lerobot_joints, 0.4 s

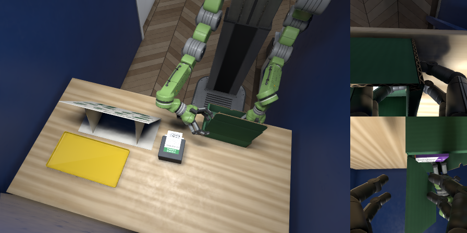R joints 12 17 36 41 103 -122 -140, 597 -84 153, 6 87 -49, -100 6 -2, 68, tips 18 -42 144, 18 42 145, -18 41 144, -18 -42 144. L joints -9 -24 53 71 31 -104 -48, 488 143 16, 24 0 -97, -2 100 -1, 4, tips 19 11 130, 18 -9 130, -18 -9 130, -18 12 131. Torso joints 722. Base. Camera 1037 -140 1101, -42 -10 -90, -27 96 2
{"right_j1.pos": 11.7, "right_j2.pos": 16.8, "right_j3.pos": 36.1, "right_j4.pos": 40.8, "right_j5.pos": 102.7, "right_j6.pos": -122.0, "right_j7.pos": -140.0, "right_grip.pos": 54, "right_thumb_x.pos": 18.4, "right_thumb_y.pos": -41.9, "right_thumb_z.pos": 143.9, "right_index_x.pos": 18.4, "right_index_y.pos": 42.1, "right_index_z.pos": 144.7, "right_middle_x.pos": -18.4, "right_middle_y.pos": 41.5, "right_middle_z.pos": 143.7, "right_ring_x.pos": -18.4, "right_ring_y.pos": -41.8, "right_ring_z.pos": 144.3, "left_j1.pos": -8.6, "left_j2.pos": -23.9, "left_j3.pos": 52.5, "left_j4.pos": 71.2, "left_j5.pos": 30.7, "left_j6.pos": -103.8, "left_j7.pos": -47.8, "left_grip.pos": 3, "left_thumb_x.pos": 18.6, "left_thumb_y.pos": 11.1, "left_thumb_z.pos": 130.0, "left_index_x.pos": 18.4, "left_index_y.pos": -9.0, "left_index_z.pos": 129.8, "left_middle_x.pos": -18.4, "left_middle_y.pos": -8.9, "left_middle_z.pos": 130.2, "left_ring_x.pos": -18.4, "left_ring_y.pos": 11.6, "left_ring_z.pos": 130.7, "t1.pos": 721.6, "forward.pos": 0.0, "left.pos": 0.0, "turn_left.pos": 0.0}

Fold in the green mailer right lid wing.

{"right_j1.pos": 8.2, "right_j2.pos": 20.3, "right_j3.pos": 33.4, "right_j4.pos": 40.6, "right_j5.pos": 100.4, "right_j6.pos": -121.6, "right_j7.pos": -146.7, "right_grip.pos": 42, "right_thumb_x.pos": 18.4, "right_thumb_y.pos": -34.8, "right_thumb_z.pos": 134.5, "right_index_x.pos": 18.4, "right_index_y.pos": 33.8, "right_index_z.pos": 132.3, "right_middle_x.pos": -18.4, "right_middle_y.pos": 41.4, "right_middle_z.pos": 142.6, "right_ring_x.pos": -18.4, "right_ring_y.pos": -33.5, "right_ring_z.pos": 132.0, "left_j1.pos": -9.1, "left_j2.pos": -23.8, "left_j3.pos": 52.2, "left_j4.pos": 71.0, "left_j5.pos": 30.2, "left_j6.pos": -103.6, "left_j7.pos": -47.8, "left_grip.pos": 0, "left_thumb_x.pos": 18.7, "left_thumb_y.pos": -6.0, "left_thumb_z.pos": 116.9, "left_index_x.pos": 19.4, "left_index_y.pos": 17.8, "left_index_z.pos": 109.6, "left_middle_x.pos": -17.4, "left_middle_y.pos": 18.6, "left_middle_z.pos": 107.1, "left_ring_x.pos": -17.4, "left_ring_y.pos": -17.9, "left_ring_z.pos": 107.4, "t1.pos": 721.5, "forward.pos": 0.0, "left.pos": 0.1, "turn_left.pos": 0.0}
